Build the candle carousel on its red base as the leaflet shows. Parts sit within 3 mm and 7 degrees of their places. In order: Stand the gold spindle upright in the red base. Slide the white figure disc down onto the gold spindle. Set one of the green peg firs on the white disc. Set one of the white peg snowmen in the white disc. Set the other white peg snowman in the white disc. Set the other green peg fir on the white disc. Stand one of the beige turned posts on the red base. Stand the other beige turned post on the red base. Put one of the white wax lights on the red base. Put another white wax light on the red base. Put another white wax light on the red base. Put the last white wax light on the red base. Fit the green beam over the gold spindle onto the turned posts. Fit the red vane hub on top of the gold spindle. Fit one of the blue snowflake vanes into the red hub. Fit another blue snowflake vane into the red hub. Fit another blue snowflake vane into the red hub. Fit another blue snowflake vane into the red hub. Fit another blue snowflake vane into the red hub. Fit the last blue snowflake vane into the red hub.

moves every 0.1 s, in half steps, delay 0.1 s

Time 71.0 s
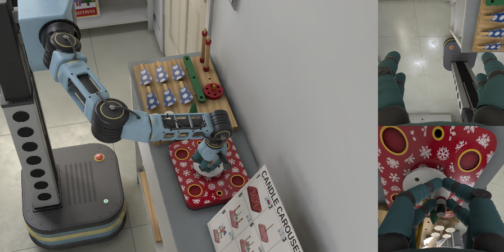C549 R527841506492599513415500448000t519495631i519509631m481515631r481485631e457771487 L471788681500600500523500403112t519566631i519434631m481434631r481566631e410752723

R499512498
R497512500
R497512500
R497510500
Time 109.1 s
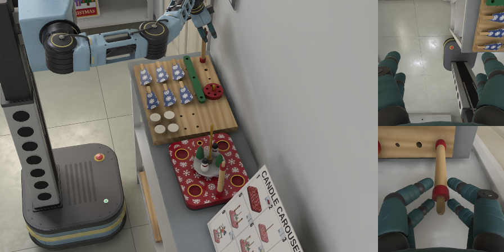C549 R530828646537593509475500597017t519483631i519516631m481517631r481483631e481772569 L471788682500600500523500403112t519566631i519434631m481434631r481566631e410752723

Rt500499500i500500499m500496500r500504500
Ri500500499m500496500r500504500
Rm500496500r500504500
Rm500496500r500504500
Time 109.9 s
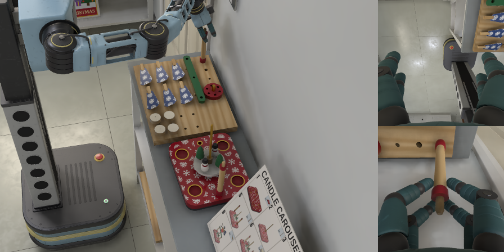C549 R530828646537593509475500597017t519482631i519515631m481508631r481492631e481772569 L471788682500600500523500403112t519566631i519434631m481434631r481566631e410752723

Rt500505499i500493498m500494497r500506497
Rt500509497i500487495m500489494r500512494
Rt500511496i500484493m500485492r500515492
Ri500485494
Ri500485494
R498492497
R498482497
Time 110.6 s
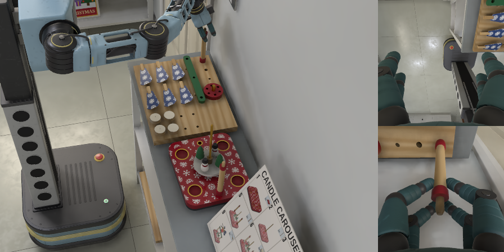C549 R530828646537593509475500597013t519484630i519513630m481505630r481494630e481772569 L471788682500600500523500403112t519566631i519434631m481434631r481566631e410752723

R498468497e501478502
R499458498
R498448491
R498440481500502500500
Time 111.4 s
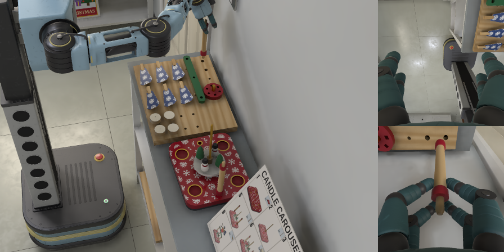C549 R530815640537592509476500597013t519484630i519513630m481505630r481494630e484765562 L471788682500600500523500403112t519566631i519434631m481434631r481566631e410752723

R492486363500508503500e512496370
R492494360500508503500e501498372
R491498359498510501500e491498376
R491500359498510501500e481500376
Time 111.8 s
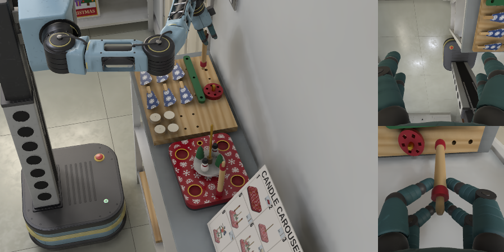C549 R529812619537592508480499598013t519484630i519513630m481505630r481494630e487764541 L471788682500600500523500403112t519566631i519434631m481434631r481566631e410752723

R493500358498512501500e472500381
R493500358498512501500
R491500359498512501500
R491500359498512501500
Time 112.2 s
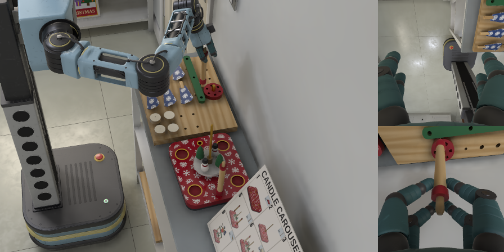C549 R528812596538592506485500599013t519484630i519513630m481505630r481494630e483764520 L471788682500600500523500403112t519566631i519434631m481434631r481566631e410752723

R491502359498510501500
R491502359498510501500
R491502359498510501500
R491506359498510501500
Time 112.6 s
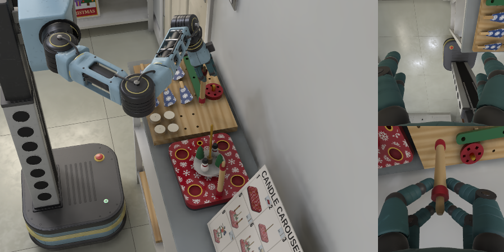C549 R527812573538592504491500600013t519484630i519513630m481505630r481494630e473765502 L471788682500600500523500403112t519566631i519434631m481434631r481566631e410752723

R491514366498508501500
R493526375498508501500
R492534400
R495538434
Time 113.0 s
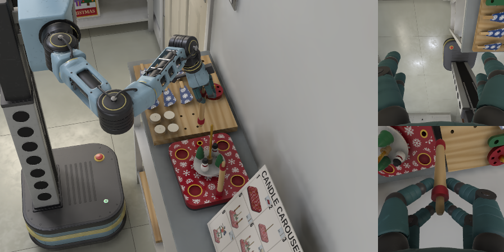C549 R526814550538593502496500600013t519484630i519513630m481505630r481494630e459765488 L471788681500600500523500403112t519566631i519434631m481434631r481566631e410752723

R496532465
R498520487
hold
hold
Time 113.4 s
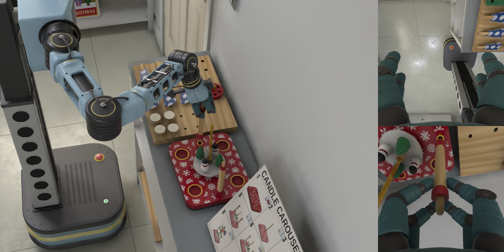C549 R526819542537593501497500600013t519484630i519513630m481505630r481494630e454766485 L471788681500600500523500403112t519566631i519434631m481434631r481566631e410752723

hold
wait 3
R497498502
hold
R497498502
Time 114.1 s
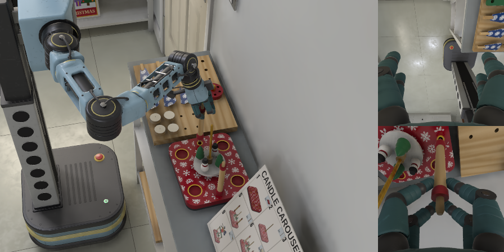C549 R526820542537593501497500600013t519484630i519513630m481505630r481494630e454766485 L471788681500600500523500403112t519566631i519434631m481434631r481566631e410752723

hold
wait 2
R498504501
R500508500
R500510500
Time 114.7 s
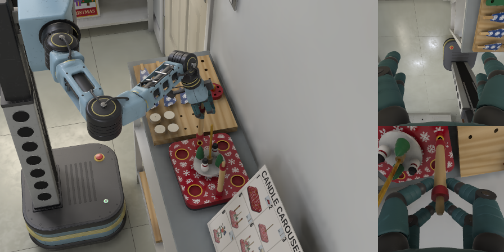C549 R525820542537593501497500600013t519484630i519513630m481505630r481494630e454766485 L471788681500600500523500403112t519566631i519434631m481434631r481566631e410752723

R499512498
R497512500
R497512500
R497512500
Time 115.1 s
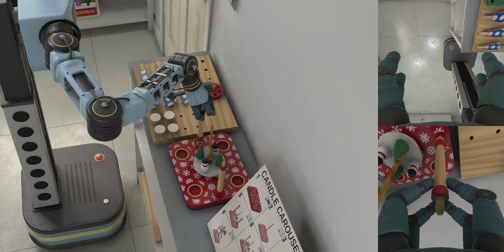C549 R526822542537593501497500600013t519484630i519513630m481505630r481494630e454767485 L471788681500600500523500403112t519566631i519434631m481434631r481566631e410752723

R498512501
R498512501
R497512500
R497512500
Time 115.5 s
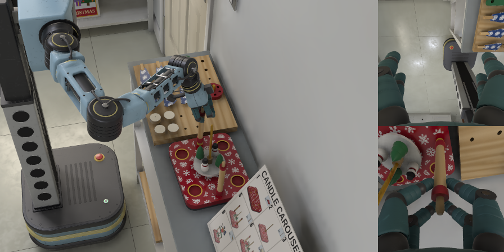C549 R526825542537593501497500600013t519484630i519513630m481505630r481494630e454767485 L471788681500600500523500403112t519566631i519434631m481434631r481566631e410752723

R497512500
R497512500
R497512500
hold
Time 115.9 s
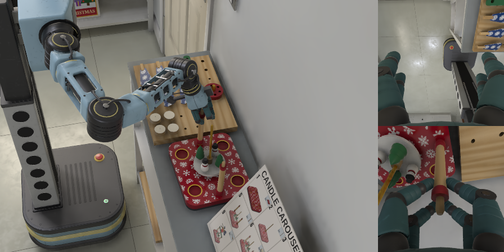C549 R526827542537593501497500600013t519484630i519513630m481505630r481494630e454768485 L471788681500600500523500403112t519566631i519434631m481434631r481566631e410752723

hold
hold
hold
hold
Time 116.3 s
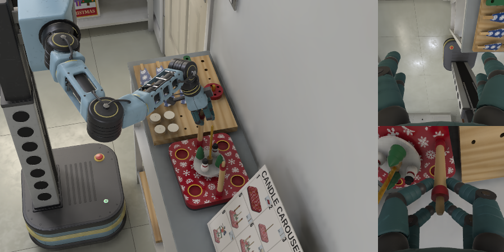C549 R526828542537593501497500600013t519484630i519513630m481505630r481494630e454768485 L471788681500600500523500403112t519566631i519434631m481434631r481566631e410752723

R500500500
Rt500508497m500487494
Rt500504498i500493497m500494497r500506497
Rt500499500i500501500m500501500r500499500
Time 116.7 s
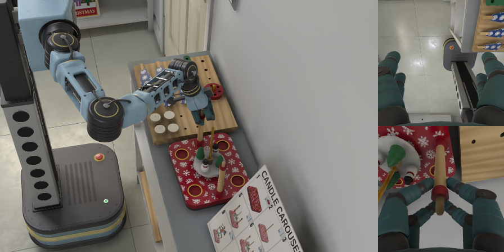C549 R526828542537593501497500600013t519484630i519513630m481506630r481494630e454768485 L471788681500600500523500403112t519566631i519434631m481434631r481566631e410752723

R497498500t500498500i500503500m500502500r500498500
Rt500496500i500504500m500504500r500496500
Rt500489500i500511500m500516500r500484500
Rt500491501i500509501m500516501r500484501
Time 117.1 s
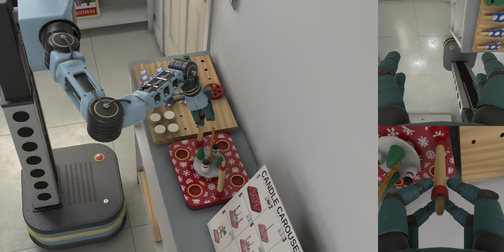C549 R526828542537593501497500600020t519481630i519517630m481509630r481491630e454768485 L471788681500600500523500403112t519566631i519434631m481434631r481566631e410752723

Rt500497501m500513501
Rr500493500
Rt500501500i500501500
Rm500502500
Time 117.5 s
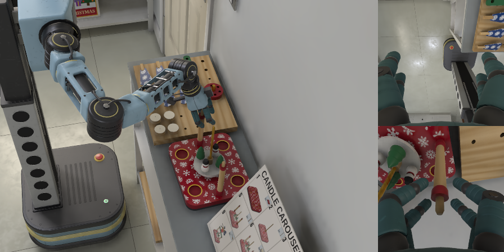C549 R526828542537593501497500600033t519475631i519525631m481524631r481476631e454768485 L471788681500600500523500403112t519566631i519434631m481434631r481566631e410752723

R497490500
R497478500
R498450501
R498420501e502480499
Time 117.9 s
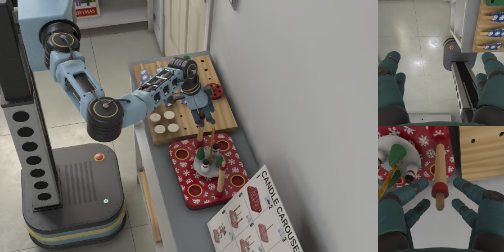C549 R526826542537593501497500600034t519475631i519525631m481525631r481475631e454768485 L471788681500600500523500403112t519566631i519434631m481434631r481566631e410752723

R494408505e506478501
R484414512500500503500e508480504
R468444527499496508500e513488508
R449478546498494511500e518494511
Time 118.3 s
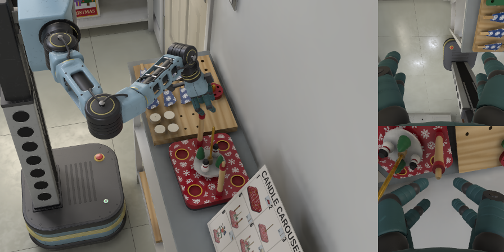C549 R524812543537593501497500600034t519475631i519525631m481525631r481475631e454764485 L471788681500600500523500403112t519566631i519434631m481434631r481566631e410752723

R430514566498490517500e526500515
R412540582500488523500e537504522
R403558591499484528500
R400566593497482532500
